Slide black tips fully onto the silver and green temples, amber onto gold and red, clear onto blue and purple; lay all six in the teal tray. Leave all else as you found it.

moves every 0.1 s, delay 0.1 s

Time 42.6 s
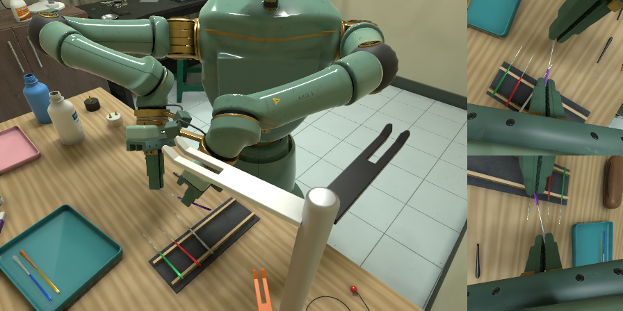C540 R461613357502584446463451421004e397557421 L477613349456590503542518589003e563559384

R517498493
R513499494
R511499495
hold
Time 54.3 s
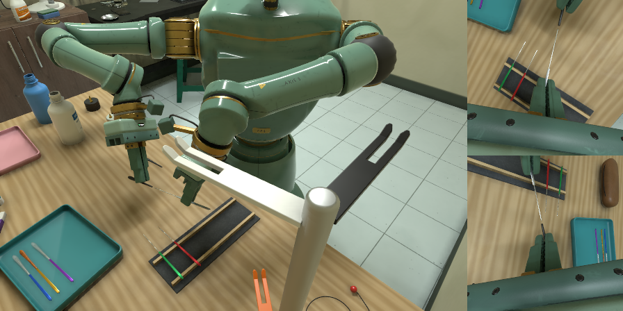C540 R452612361518579442463450421003e387566441 L476613349463592490540525588003e562555386

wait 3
R501500500
R502500500
hold
R502499500
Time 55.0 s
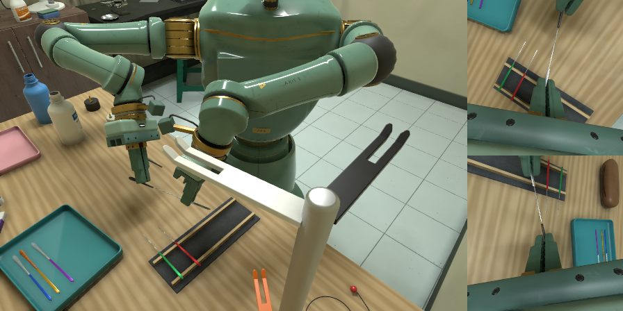C540 R452612361518579442463450421003e387566440 L476614349463592490540525588003e562555386

hold
R502499500
R502499499
R503499499
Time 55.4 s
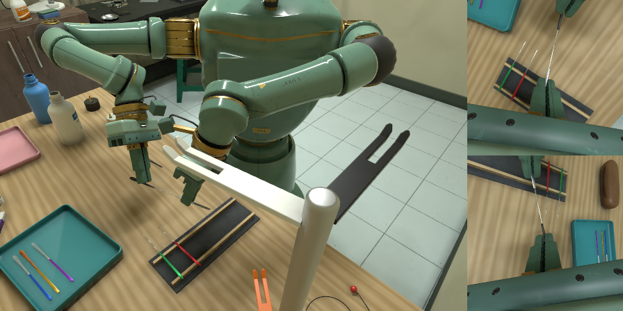C540 R453612361518579442463450421003e387566439 L476613349463592490540525588003e562555386

hold
L500499501
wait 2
R505500498
R509500496
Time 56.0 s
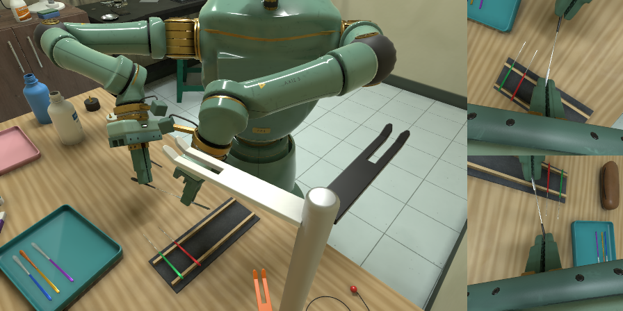C540 R454612361518579442463450421003e388565438 L476613349463592490540525588003e561555386

R513499494
R515499493
R517499492499500500500e510491480
R518499492
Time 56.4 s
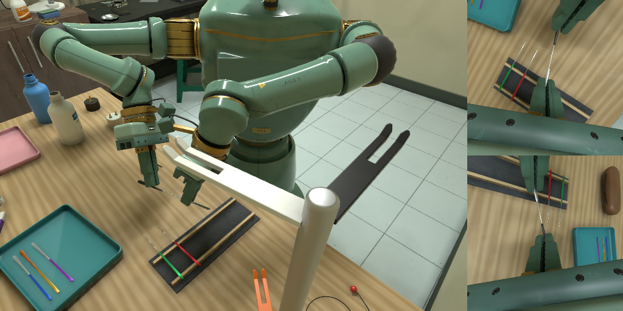C540 R459612358517580442463451421003e391563431 L477613349464593490540525588003e562555386

R517499492 L498499502500500501500
R517499493
R514499494
R511499495
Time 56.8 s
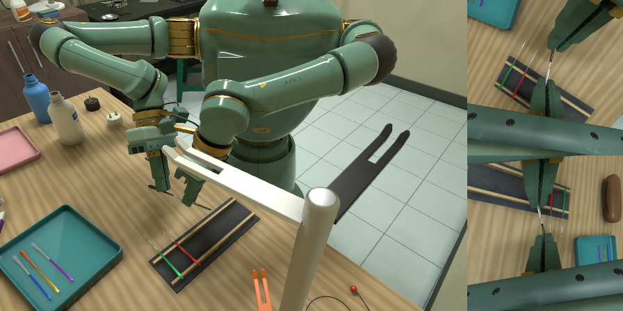C540 R465612355517579441463450422003e395561424 L477614349464593490540526588003e562555386

R507499498
hold
L496499504
hold
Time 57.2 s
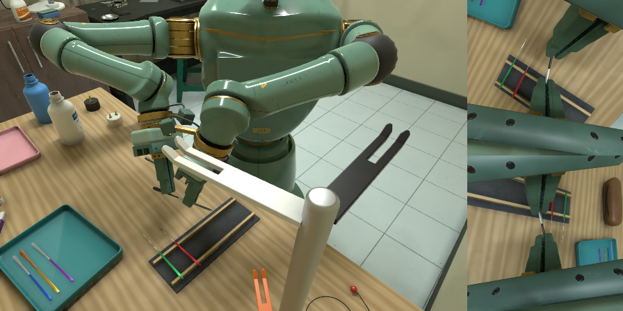C540 R467612354516579441462450422003e395561423 L477613349464593489540526588003e562555386

hold
R501499500
R499499501
R497499502
R497499503
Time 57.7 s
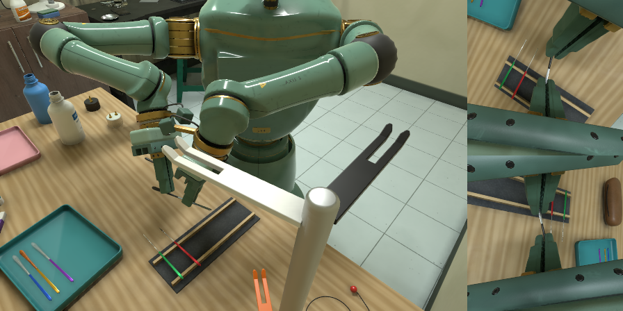C540 R466612355517579441463450422003e395561424 L477613349463592489540526588003e562555386

R498499502
hold
hold
hold
L501499501500500500519
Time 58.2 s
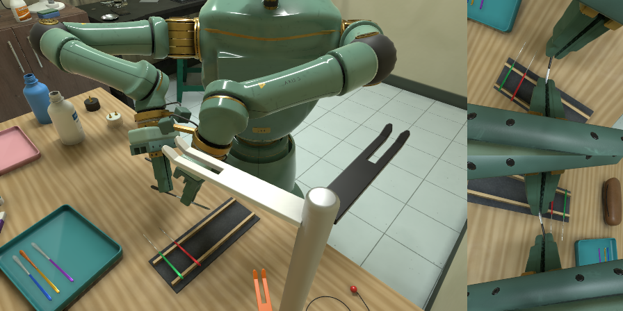C540 R465612355518579441463450422003e394561425 L476613349463592490540526588003e562555386

hold
hold
L500499500
hold
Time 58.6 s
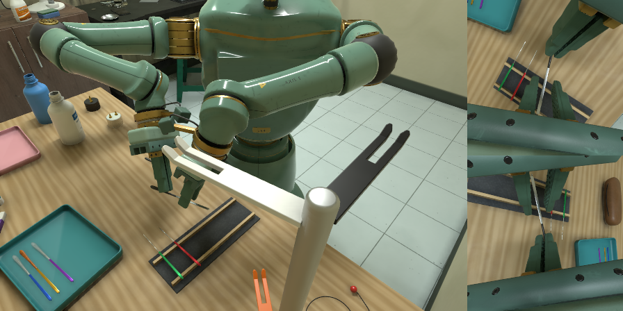C540 R465612355518579441463450422003e394561425 L476613349463592490540526588022e562555386

hold
hold
L505492500
L512485500501500500500
R500499501 L518479502505501501500
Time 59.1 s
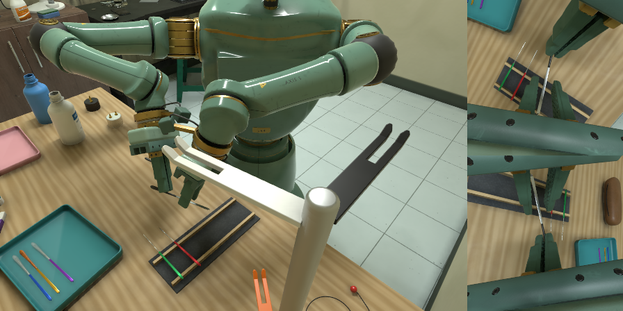C540 R465612355518579441463450422003e394561425 L478611349463592490540526588022e564553386

R499499501 L521481506511502501503
R494500499502500499500 L520495510516502502500
R487500496503501498500 L517510512518502502500
R475500492506502497500 L512516510516501501500
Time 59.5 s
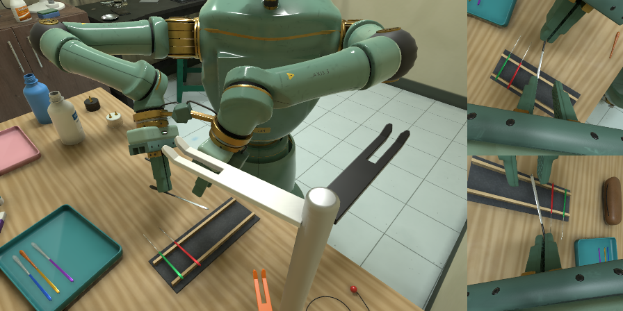C540 R463612354518580443462452421003e393562427 L486607352460591506541512590025e571556383

R463499488509503496500 L507514507511501501500
R453498485511504495500 L504509504
R448499483512505494500 L502503502502500500500
R445499482512505493500
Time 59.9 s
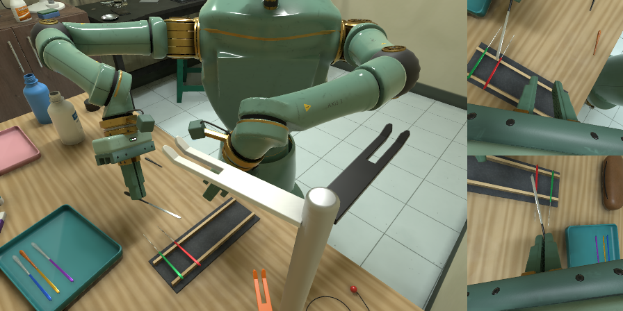C540 R447612348521586453456466417003e390563432 L489612355459589519543501591025e573560382

R445499482512505493500
R445498483512505493500
R447498483512504493500e509495482
R453498485510504494500e512493478
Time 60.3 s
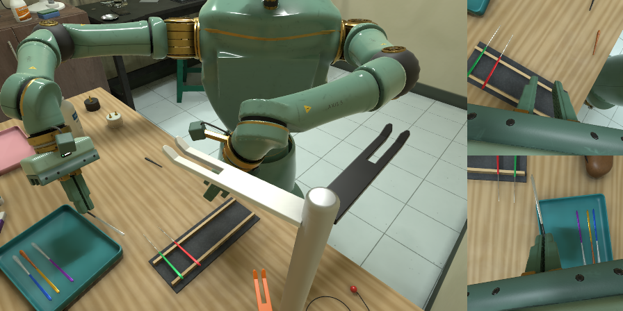C540 R424612340529590468447487416003e393563427 L489612355459589519542500591025e572561382

R462498487508503496500
R475498492505502498500
R486499496503502499500
L500500500
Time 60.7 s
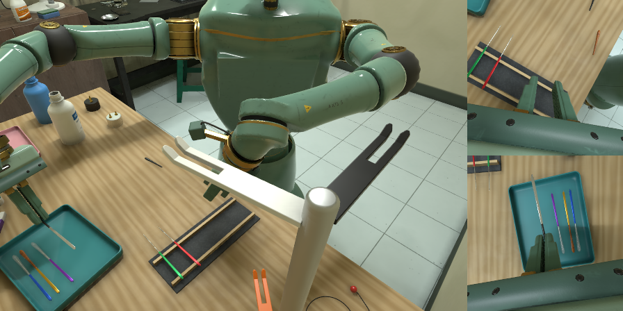C540 R410611335534591477444499417003e397562420 L489612355459589519542500591025e572561382

hold
R500499501
hold
hold
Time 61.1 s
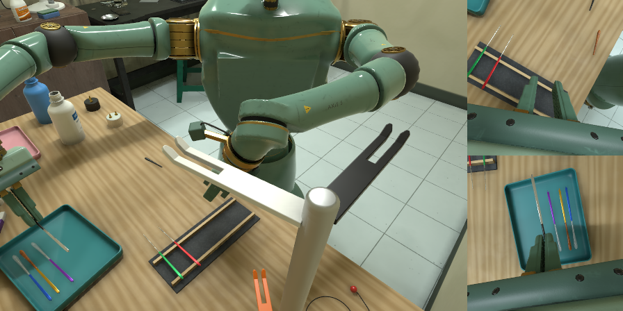C540 R409611334533591477443500418003e398562419 L488612354459589519542500591025e572561382

hold
R500510501
R500522500
R500532500
R500535500
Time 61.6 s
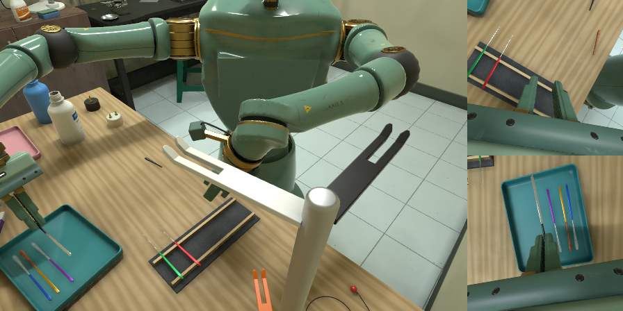C540 R409618334533591477443500418003e397565419 L488612354459589519542500591025e572561382

R500529501499499500500
R500519501499499500510
R500509501
R500503501
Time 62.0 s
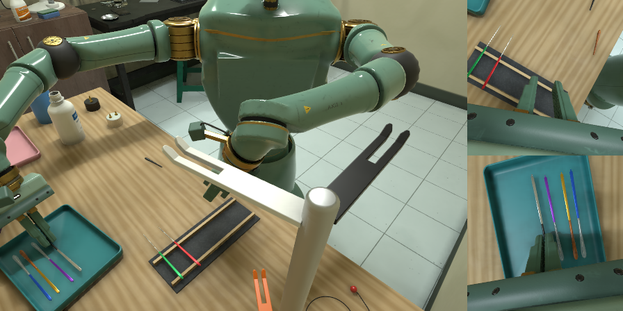C540 R409629334534591477444500417013e397570418 L488612354459589519542500591025e572561382

hold
hold
hold
R502486500
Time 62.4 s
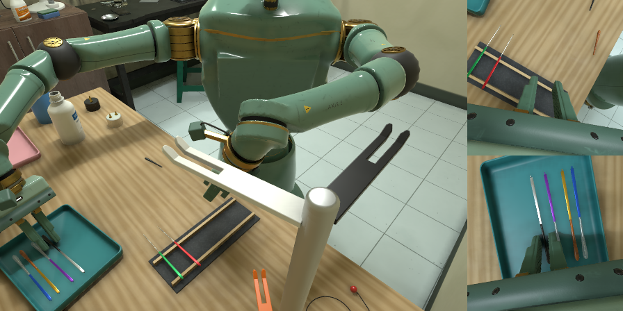C540 R409629334534591477444500417013e397570419 L488612354459589519542500591025e572561382

R508475500499501499505
R528477498497502497500
R549488497496503494507
R560495496495503492500
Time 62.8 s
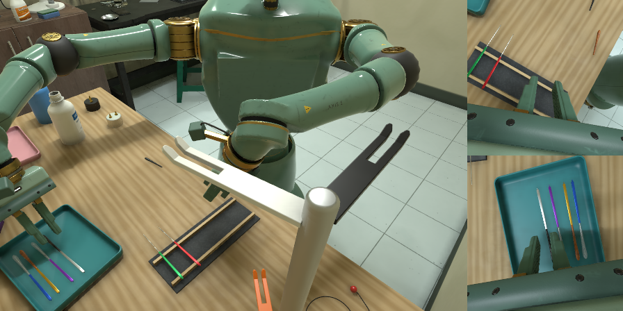C540 R417622334536590474442499418024e396567421 L488612355459589519542500591025e572561382

R563499496494503492505e499502501
R564499496493503492500
R564499496493504491506
R564499496493504491500
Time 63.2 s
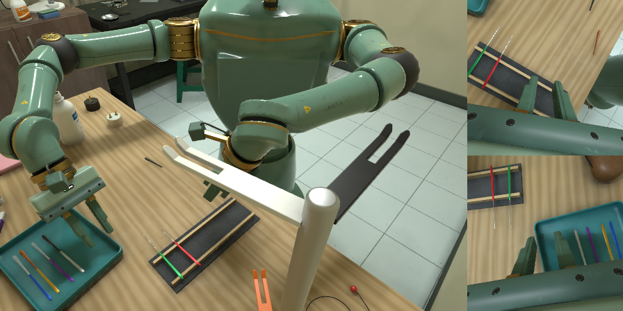C540 R444621332544583465438499421035e396569420 L488612354459589519542500591025e572561382

R563499496493503492504
R557499496494503493500
R548499497495502494500e510500486
R533499499496501495500
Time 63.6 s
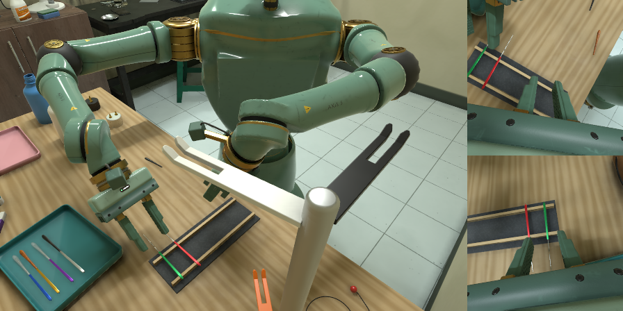C540 R468621331551574456434500425039e400570414 L489612354459589519542500591025e572561382

R520499500497501497500
R509499500
hold
hold
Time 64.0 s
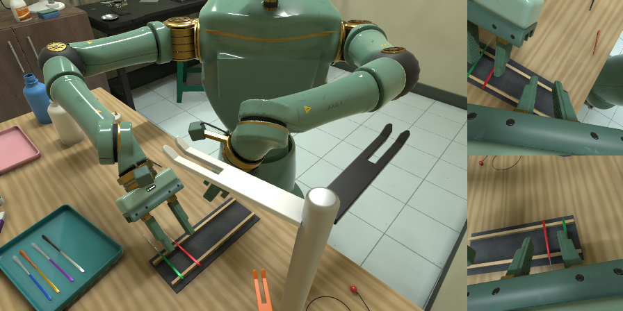C540 R476621331553571453434500425039e402570412 L489612355459589519542500591025e572561382

hold
hold
R501508501500500500476
R502516501500500500474
R502517501
